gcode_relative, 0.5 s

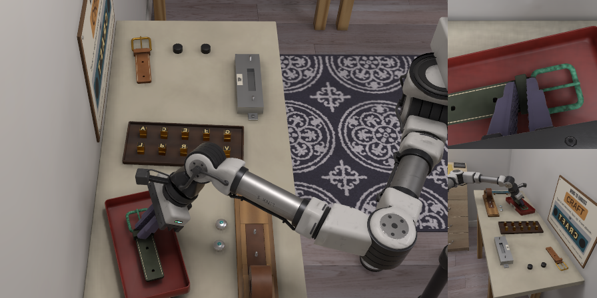R 855 200 825, 58 14 -80, 24 -97 0, 12. Camera 757 931 1990, -5 -63 -78, -100 5 3

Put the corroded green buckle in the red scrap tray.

G91 G1 X0.4 Y0.1 Z-12.7 A0.0 B0.0 C0.0 S25.9
